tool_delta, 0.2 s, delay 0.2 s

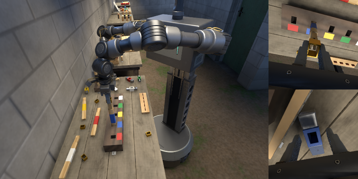R -250 786 1122, 0 100 0, 63 0 78, 56. L -171 530 628, 0 100 0, -6 0 100, 22. Base. Camera 818, -3 59 80, 100 5 0

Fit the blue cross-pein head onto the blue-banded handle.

R500499516500500499460 L500500543500500500478 B500500500
